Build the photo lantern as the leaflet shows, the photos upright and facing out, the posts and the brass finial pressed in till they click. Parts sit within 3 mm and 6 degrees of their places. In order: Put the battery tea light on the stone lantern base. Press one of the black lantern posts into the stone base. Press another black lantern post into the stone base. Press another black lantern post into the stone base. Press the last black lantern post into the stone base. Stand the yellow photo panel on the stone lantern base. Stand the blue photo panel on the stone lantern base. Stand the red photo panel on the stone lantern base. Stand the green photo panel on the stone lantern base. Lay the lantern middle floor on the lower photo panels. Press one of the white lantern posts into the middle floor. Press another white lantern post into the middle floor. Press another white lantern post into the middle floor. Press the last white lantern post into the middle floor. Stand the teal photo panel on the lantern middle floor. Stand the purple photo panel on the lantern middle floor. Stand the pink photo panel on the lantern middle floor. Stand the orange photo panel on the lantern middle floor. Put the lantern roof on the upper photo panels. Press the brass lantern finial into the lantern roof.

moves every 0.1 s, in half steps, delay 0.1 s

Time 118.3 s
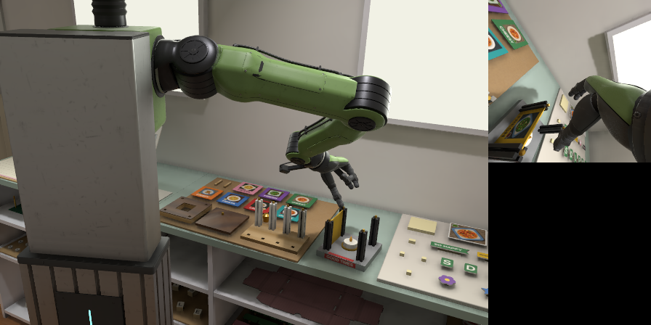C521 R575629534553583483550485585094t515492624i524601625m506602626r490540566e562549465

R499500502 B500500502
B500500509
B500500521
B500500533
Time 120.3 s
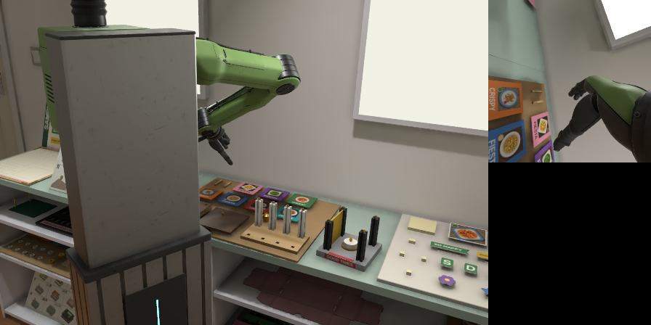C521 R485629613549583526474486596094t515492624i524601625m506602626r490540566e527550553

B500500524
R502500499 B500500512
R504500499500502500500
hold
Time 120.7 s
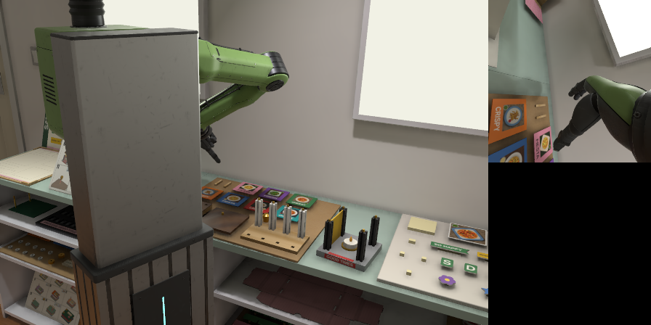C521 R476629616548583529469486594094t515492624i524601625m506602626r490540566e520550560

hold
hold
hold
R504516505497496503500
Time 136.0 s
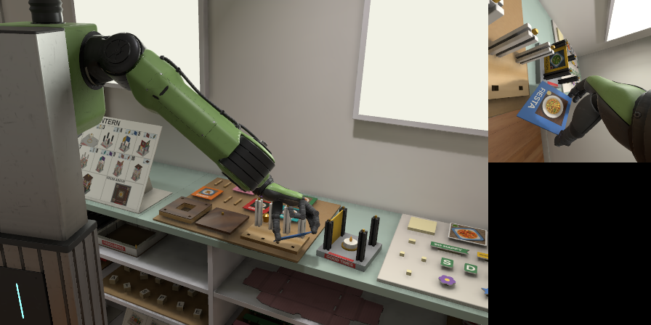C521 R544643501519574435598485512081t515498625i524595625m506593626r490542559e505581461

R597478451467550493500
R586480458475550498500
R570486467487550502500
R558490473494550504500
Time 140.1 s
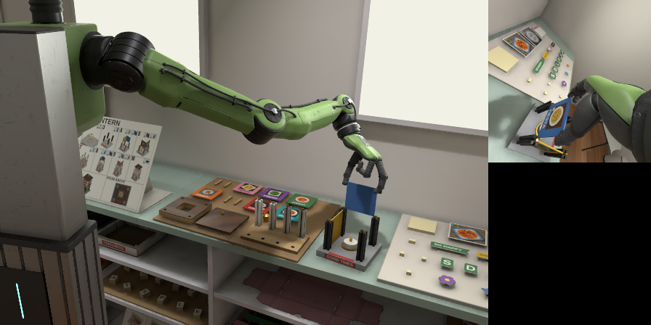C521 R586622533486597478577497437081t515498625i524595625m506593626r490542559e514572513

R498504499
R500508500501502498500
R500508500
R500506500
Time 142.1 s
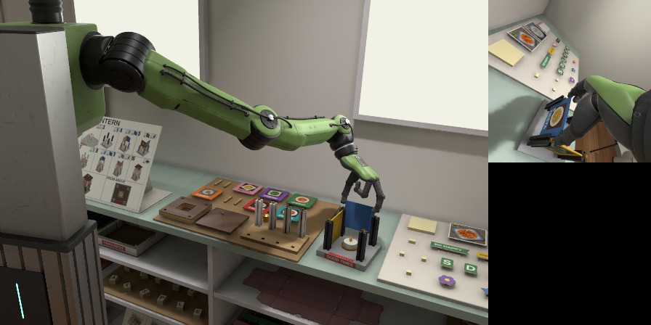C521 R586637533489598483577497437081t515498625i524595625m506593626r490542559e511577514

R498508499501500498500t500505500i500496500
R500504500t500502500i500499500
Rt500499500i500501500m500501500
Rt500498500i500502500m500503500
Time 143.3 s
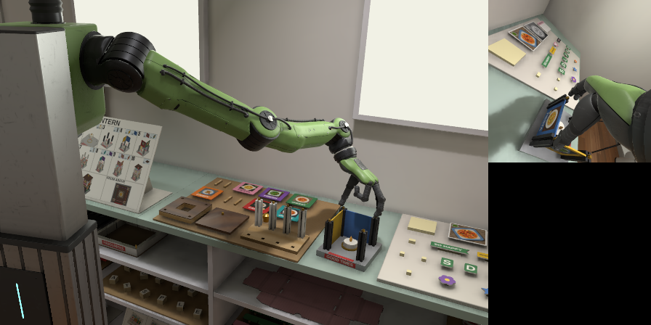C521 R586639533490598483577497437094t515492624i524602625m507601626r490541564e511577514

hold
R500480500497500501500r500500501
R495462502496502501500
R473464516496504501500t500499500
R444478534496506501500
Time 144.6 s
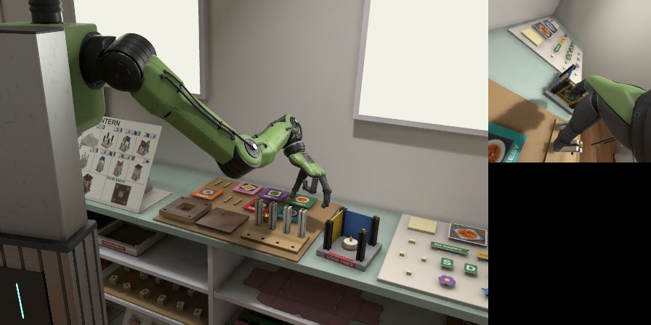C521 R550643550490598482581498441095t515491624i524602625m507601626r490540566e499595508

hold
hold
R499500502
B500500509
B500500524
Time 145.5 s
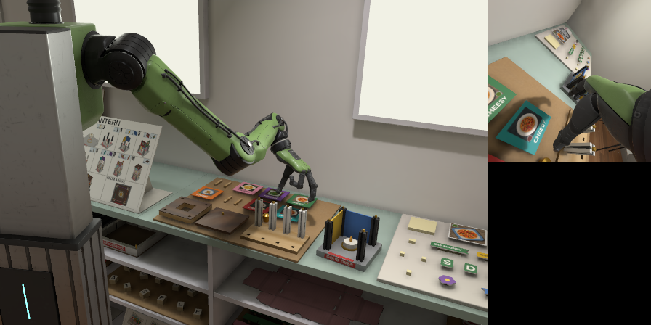C521 R541643568491598482587499451095t515492624i524602625m507601626r490540566e495595520

B500500566
B500500558
B500500545
B500500528
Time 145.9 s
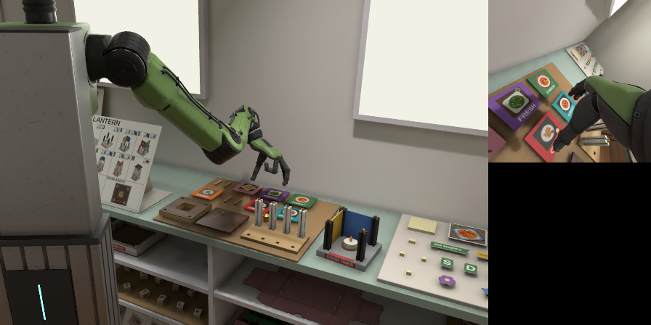C521 R521643596495598481595499470095t515492624i524602625m507601626r490540566e485595541

R501500498
R503500497
hold
hold
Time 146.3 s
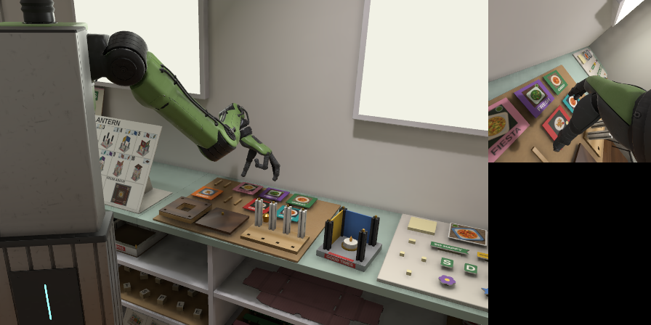C521 R517643600496598480596498473095t515492624i524602625m507601626r490540566e484595542

hold
R500502500
R508514496497508503500
R515532491493516505500
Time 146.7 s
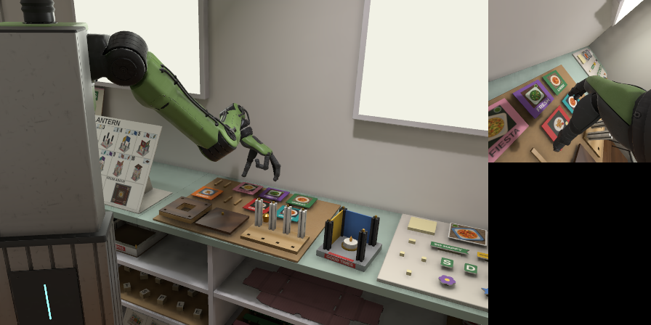C521 R518644600496598480596499472095t515492624i524602625m507601626r490540566e484595543

R522550489492520507500
R524560486494522508500
R517564488500516503500
R508564491511508496500
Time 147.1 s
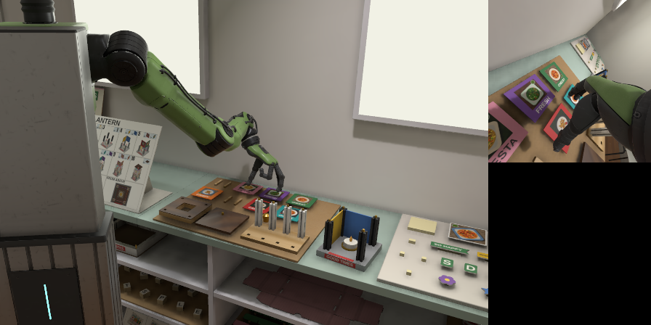C521 R522655597487596477591502458095t515492624i524602625m507601626r490540566e481593550

R501552493515504491500
R499536494515502491500
R498520499
hold
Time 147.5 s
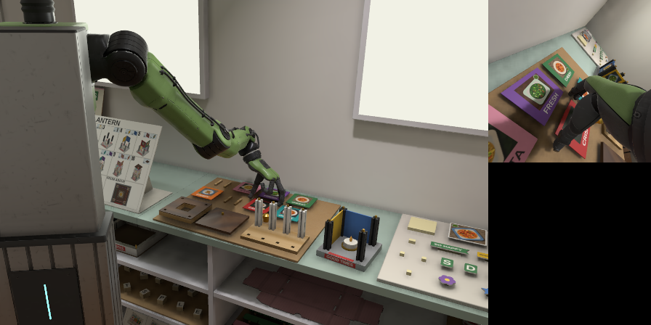C521 R523665596492599486590501456095t515492624i524602625m507601626r490540566e480596546

hold
Ri499500500
Rt500504500i499495500m500497499
Rt500512500i500487500m500489499
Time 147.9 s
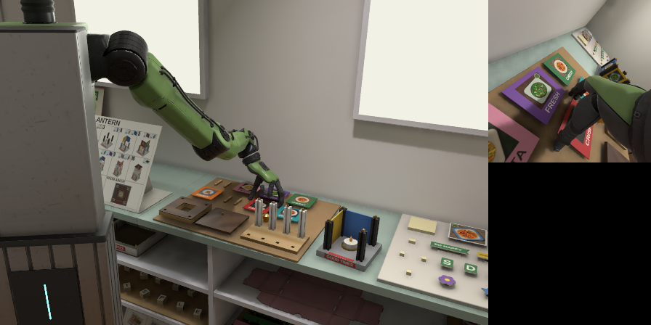C521 R522665596492599486590502456093t515493624i523601625m506601626r490540566e480596546

Rt500511500m500489500
Rt500501500i500498500m500499500
Rt500504502i500502501m500498501r500500498
Rm500498500r500500497
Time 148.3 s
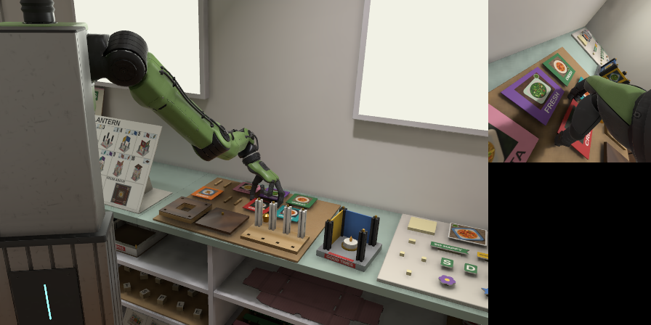C521 R522665596492599486590501456083t515497625i523593625m506597625r490540566e480596546

R500502500t500508501i500498500m500494500
Rr500500497
Rr500500497
hold
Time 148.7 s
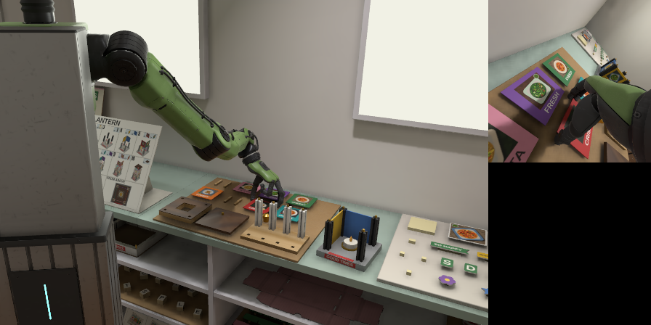C521 R523665596492599486590501456080t516499625i524593625m506597625r490540562e480596546

Rr500501498
R499498502
R500480503493500505500
R499458507487498507500t499505500i500498500r500501499
R495432519493492502500
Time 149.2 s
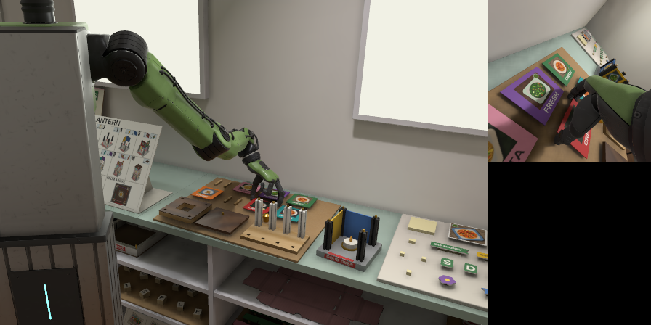C521 R523662596490598483590501456080t516499625i523592625m506597625r490541560e480594548

R487414528506486492500
R482404532516482487500
R476402532520478485500
R480416528518480487500
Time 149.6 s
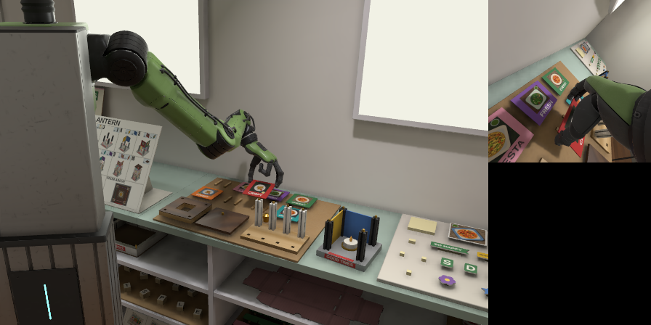C521 R520644603498599488594498467079t515499624i524590625m506596625r490542559e485594542

R482438522515484491500
R490466512509492495500
R496488505
hold
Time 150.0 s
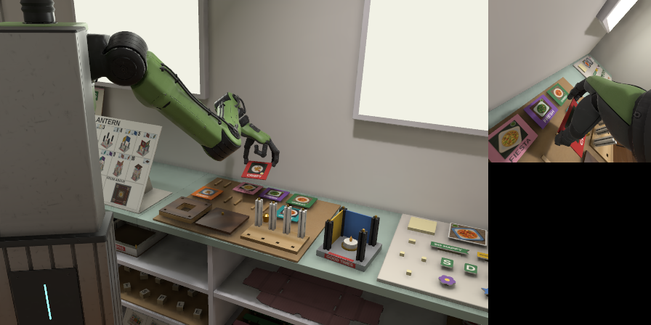C521 R517632606505600497597495475079t515499624i524590625m506596625r490542559e487594540

hold
R499500502 B500500497
B500500489
B500500475
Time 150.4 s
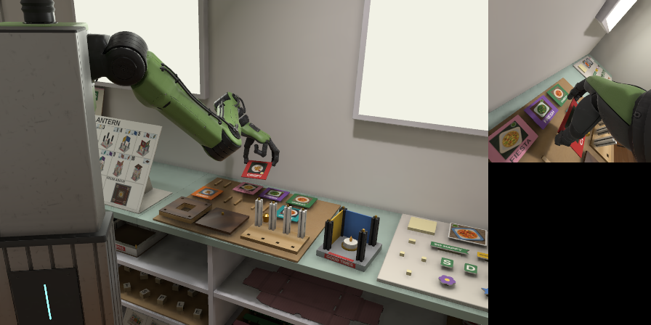C521 R517633606505600497597495475079t515499624i524590625m506596625r490542559e487594540

R501500498 B500500462
R502500497 B500500450
B500500441
R501500498 B500500433
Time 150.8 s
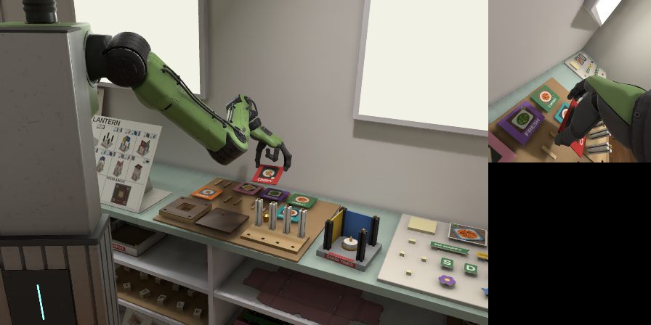C521 R532633590504600497593495463079t515499624i524590625m506596625r490542559e495594525

B500500427
B500500423
R501498498500500500500 B500500422
B500500423
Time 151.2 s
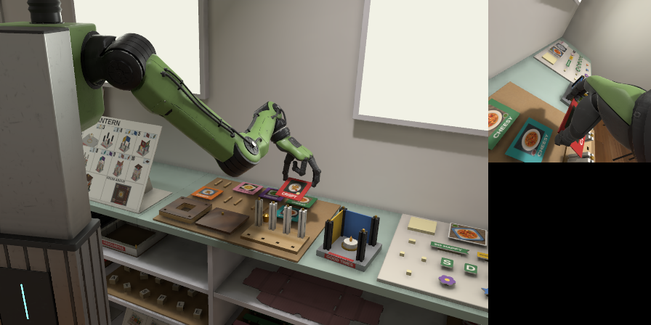C521 R551633558503600496583495444079t515499624i524590625m506596625r490542559e501594502

B500500427
B500500433
R498500502 B500500440
B500500450
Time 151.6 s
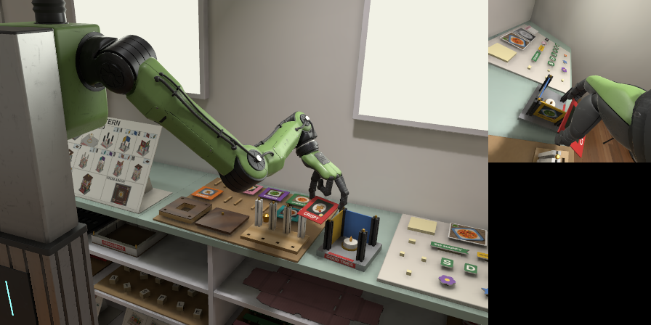C521 R563633523502600495569495428079t515499624i524590625m506596625r490542559e503594481

B500500462
B500500475
B500500487
R498498504
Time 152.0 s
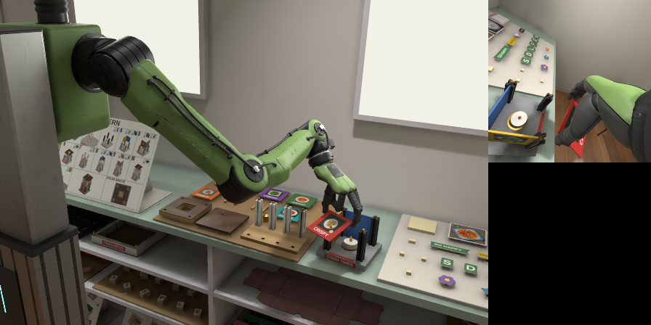C521 R566633506502600495561495421079t515499624i524590625m506596625r490542559e502594472

hold
hold
R500500498
hold
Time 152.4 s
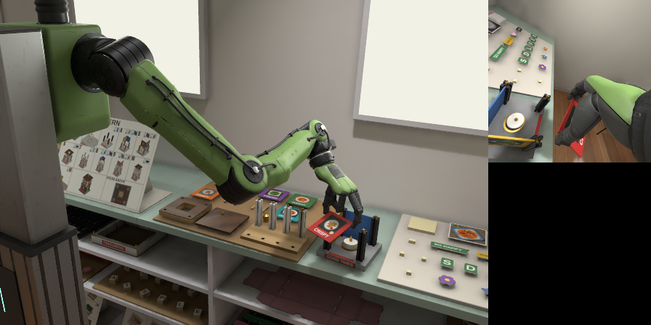C521 R566632506502600495561495421079t515499624i524590625m506596625r490542559e502594472

R500500500
hold
hold
R518494518504492498500
R539486539510482496500
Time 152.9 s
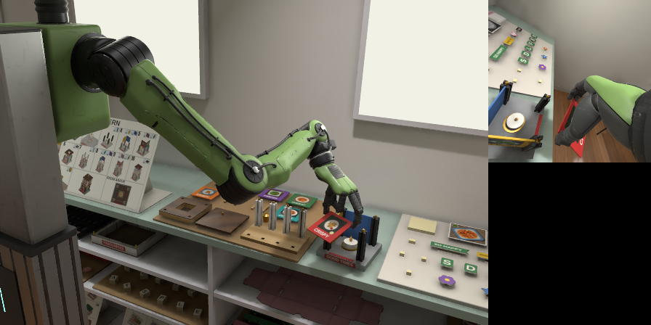C521 R567632506502600495562495421079t515499624i524590625m506596625r490542559e502593472

R561480561516474492500
R575476577520468488500
R580472585522466484500
R582472587524466480500
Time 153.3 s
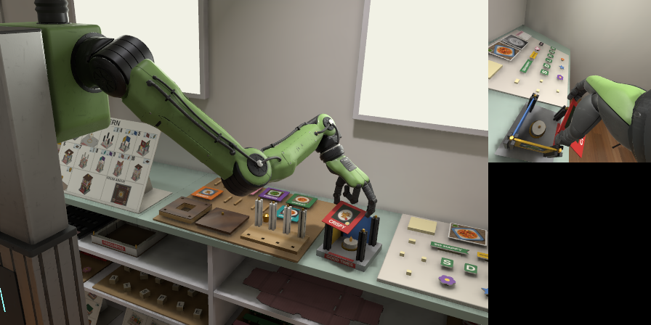C521 R580628521507599509576500435079t515499624i524590625m506596625r490542559e506590481

R582476585526470476500
R581484581528474476500
R571496571530482477500
R561510555530488477500
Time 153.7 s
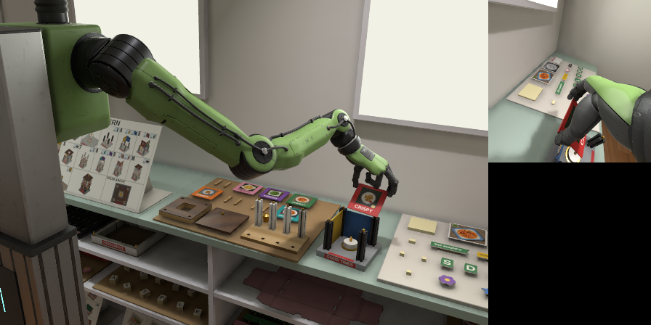C521 R598624539518594530588498452079t515499624i524590625m506596625r490542559e508585492

R543528533528494480500
R530542511524500486500
R512550488516502492500
R500546474508504496500
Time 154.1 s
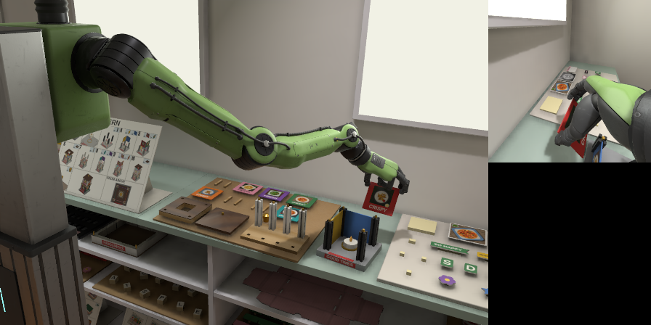C521 R607630546527584547589497455079t515499624i524590625m506596625r490542559e508584495

R491524470498504500500
R488498474490504504500
R488484482488502504500
R488482486488502506500
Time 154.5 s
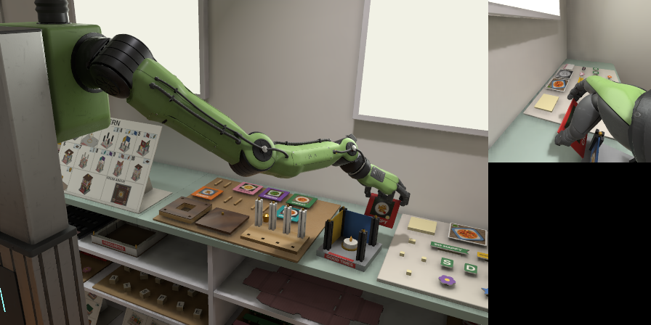C521 R605634540527585544588497453079t515499624i524590625m506596625r490542559e507586490

R490482488486502506500
R490480488486500508500
R488478486484500510500
R486478484482500512500
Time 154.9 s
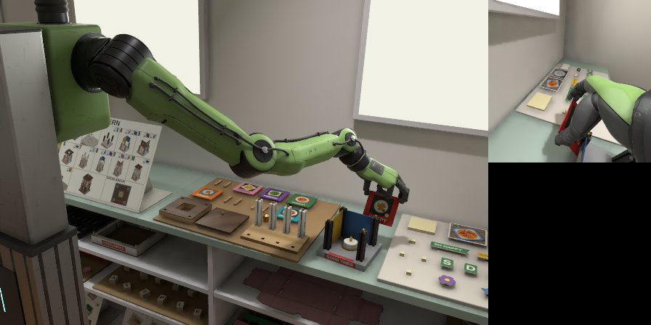C521 R603630537523591535588496452079t515499624i524590625m506596625r490542559e508586489

R486478480482500512500
R482480476480500514500
R480482472480500514500
R477482470480500514500
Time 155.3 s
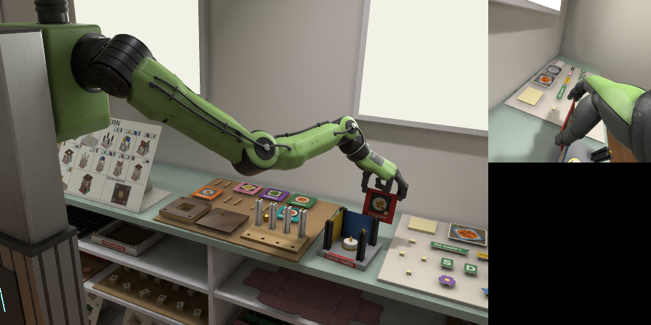C521 R599626532515596521588497452079t515499624i524590625m506596625r490542559e509584488

R473488464478502516500
R471492457478502516500
R467492459478500516500
R459490463478500516500
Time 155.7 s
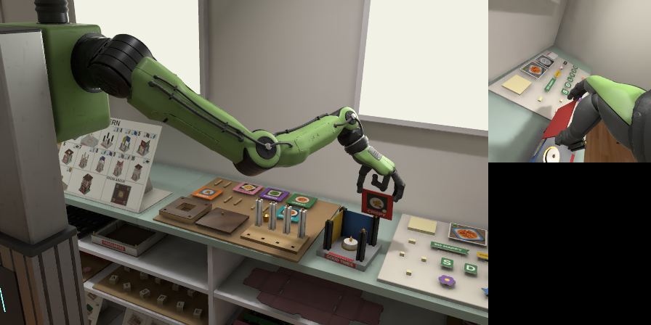C521 R593624523505600506588498452079t515499624i524590625m506596625r490542559e510584485

R437486471478500516500
R416484479478500514500
R422490483482500512500
R442498483486500510500
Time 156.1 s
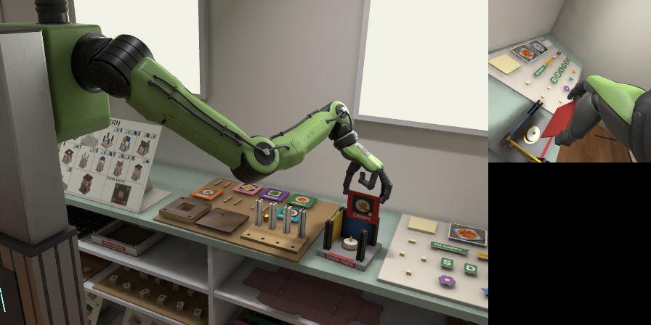C521 R578621516495599490588499452079t515499624i524590625m506596625r490542559e507588480

R470502491492500508500
R490502498
hold
hold
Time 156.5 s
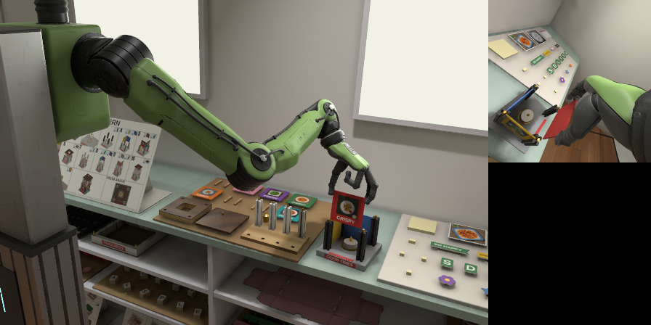C521 R573621514491599485588500452079t515499624i524590625m506596625r490542559e507589479

R500500502502502498500
R502504504504504496500
R502506502
R500506500
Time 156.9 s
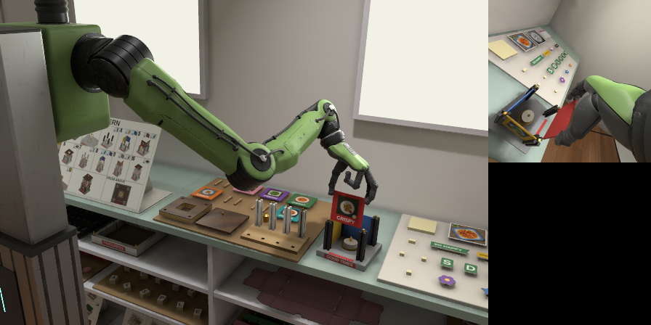C521 R573621515492599487587500451079t515499624i524590625m506596625r490542559e506589479

R498504500
hold
hold
hold
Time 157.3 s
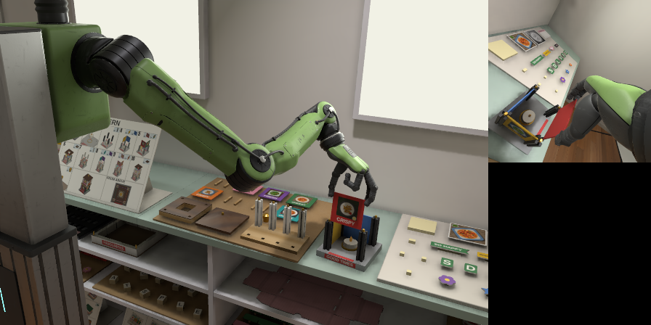C521 R573622515493599487587500451079t515499624i524590625m506596625r490542559e506589478

R502500502502500498500
R502502504502500496500
hold
R500500502
hold
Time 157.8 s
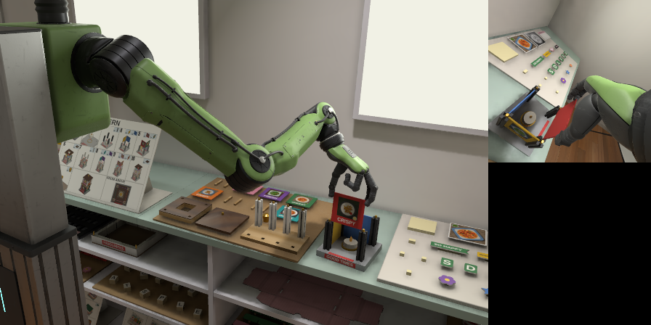C521 R573623515494599488587499451079t515499624i524590625m506596625r490542559e506590478

hold
R500502500500498500500
R502504500
R500506500
R500506500
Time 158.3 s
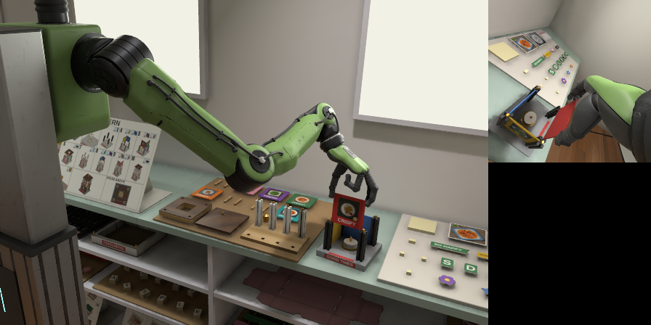C521 R574623515494599488588499452079t515499624i524590625m506596625r490542559e506590478

R498506500
R498506500
R498506498
R496508496
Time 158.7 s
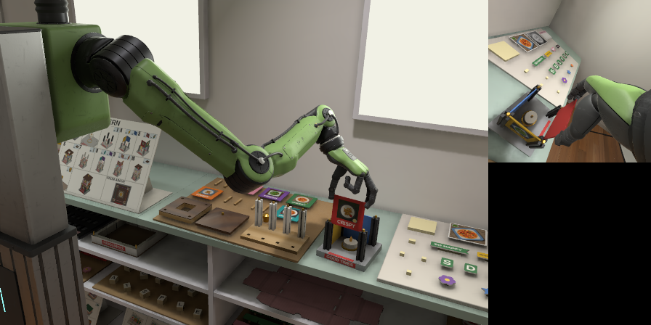C521 R573625515494599488588499452079t515499624i524590625m506596625r490542559e505590478

hold
hold
R500498500
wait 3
R498506498
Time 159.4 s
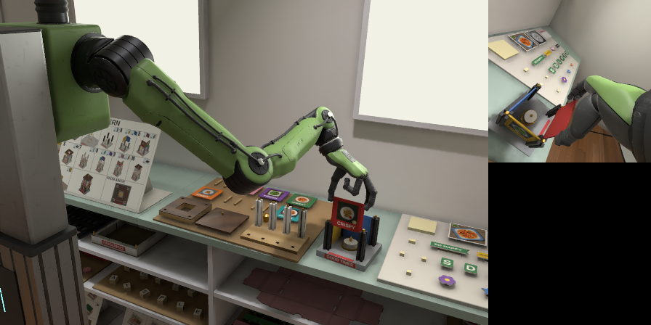C521 R573626515494599488588499452079t515499624i524590625m506596625r490542559e505591477

R498512498
R498518498
R498524500502500498500
R498530500504500496500
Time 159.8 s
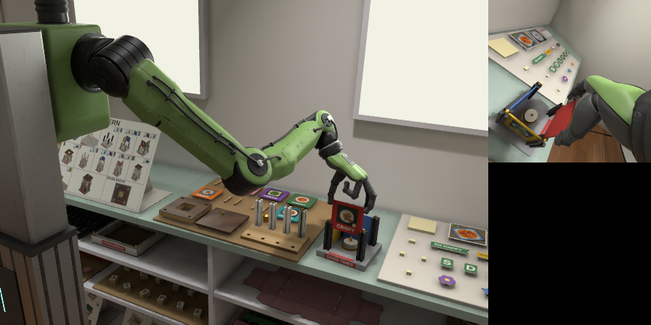C521 R573628514494599488588499452079t515499624i524590625m506596625r490542559e505591477

R500532500504500496500
R500528498504500498500
R498524498504500498500
R498522500504500498500
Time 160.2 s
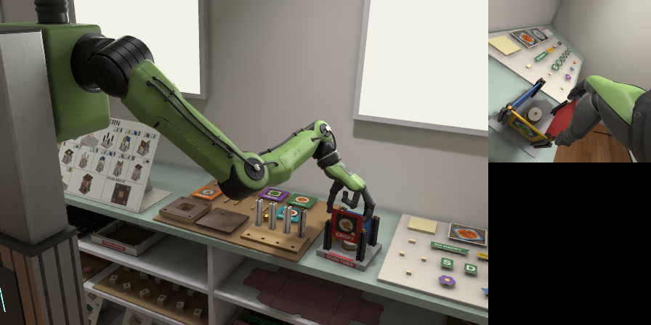C521 R573635514497600491587499452079t515499624i524590625m506596625r490542559e502594475

R500520500504500498500
R500514500
R498508500502500498500t500505501m500496500
R500504500t500502500m500499500
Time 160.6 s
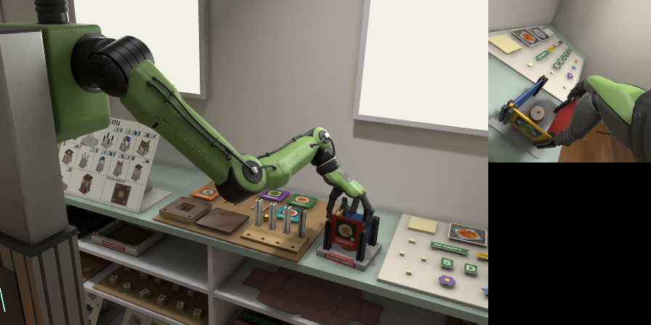C521 R573639514498600493587498451079t515499624i524590625m506596625r490542559e501595474

Rt500499500i500501500m500501500
Rt500498500i500503500m500502500
Rt500497500i500504500m500503500
Rt500496500i500505500m500504500
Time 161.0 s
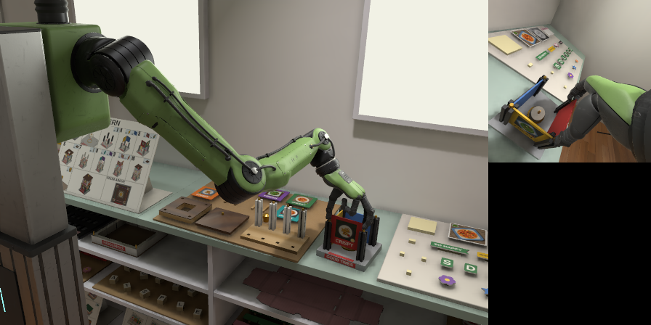C521 R573639514498600494587498451084t515496624i524593625m506598625r490542559e501595474

R498500500t500493499i500507500m500504500r500499503
Ri500506500m500502500r500499505
Rt500499500i500505500r500499505
Rr500499504
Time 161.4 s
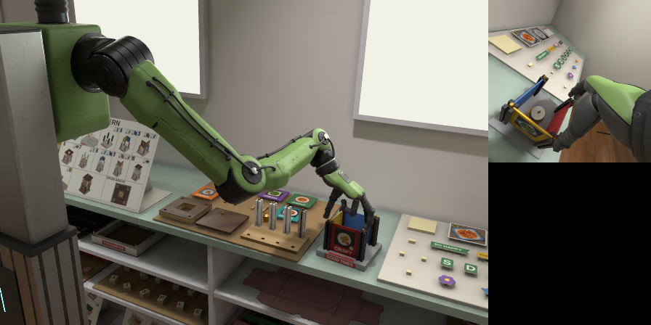C521 R573639514498600494587498451096t515490624i524601625m506602625r490541563e501595474

hold
hold
R500482500498500500500r500500501
R500464500
R500452502498502498500
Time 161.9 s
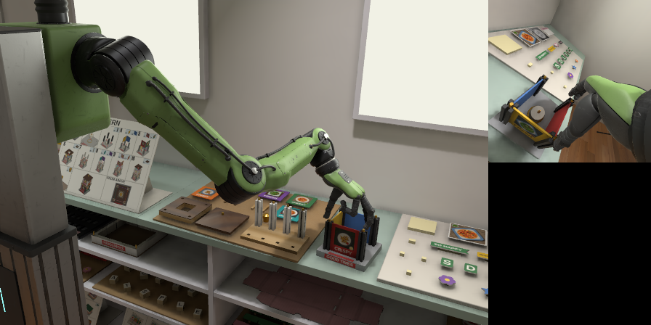C521 R573637514499600493587498451095t515492624i524602625m506602625r490540566e502594474

R500454500498502500500
R500470500498502500500
R500488500
hold
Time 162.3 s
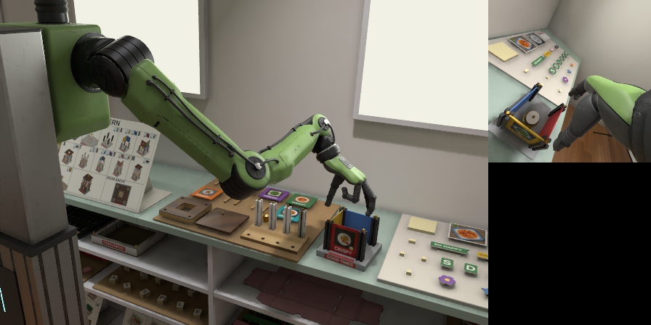C521 R573629515499600491587496450095t515492624i524602625m506602625r490540566e503592474

hold
hold
B500500507
B500500518
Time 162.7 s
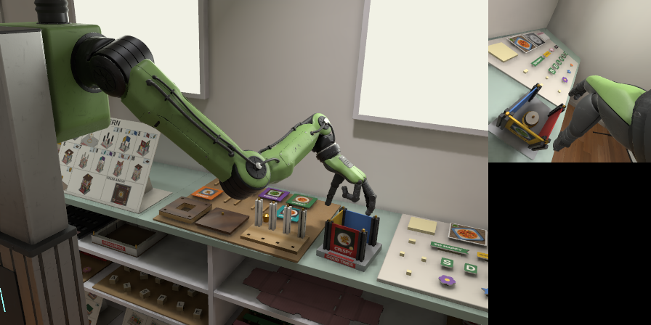C521 R573629515499600491587496451095t515492624i524602625m506602625r490540566e504592475

R498500502 B500500533
R498500504 B500500545
B500500555
B500500564
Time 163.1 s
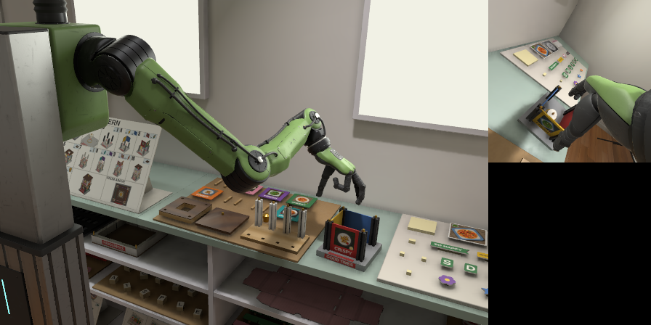C521 R567629537500600492592497462095t515492624i524602625m506602625r490540566e504592489

R498498502 B500500571
R498498502500498500500 B500500575
B500500576
B500500576
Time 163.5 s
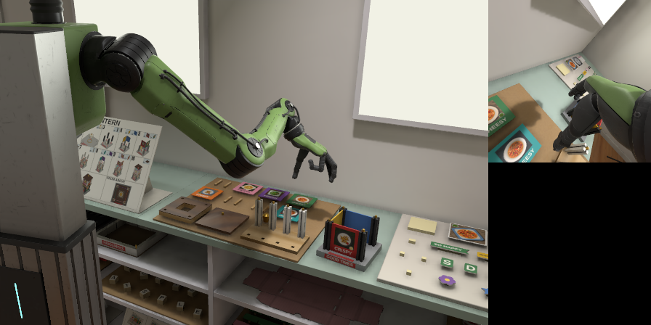C521 R552629574502600492599497483095t515492624i524602625m506602625r490540566e500592512

R500500500 B500500573
B500500568
B500500560
B500500550
